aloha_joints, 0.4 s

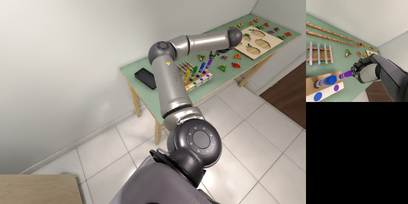R joints 98 30 -93 93 118 -67 -62, 217 -678 153, 2 -5 -100, 38 -92 6, 0, tips 11 38 102, 20 48 105, 5 44 102, -8 34 49. Torso joints 681. Base. Head -48 58. Camera 95 -52 579, 35 -39 -85, -75 -66 0
[1.704, 0.516, -1.621, 1.617, 2.064, -1.168, -1.086, 0.00, 0.011, 0.038, 0.102, 0.020, 0.048, 0.105, 0.005, 0.044, 0.102, -0.008, 0.034, 0.049, 0.681, 0.000, 0.000, 0.000, -0.846, 1.018]

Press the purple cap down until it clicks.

[1.788, 0.533, -1.786, 1.630, 1.981, -1.293, -1.068, 0.61, 0.013, 0.009, 0.105, 0.021, 0.070, 0.106, 0.006, 0.070, 0.106, -0.008, 0.034, 0.054, 0.682, 0.000, 0.000, 0.000, -0.844, 1.017]
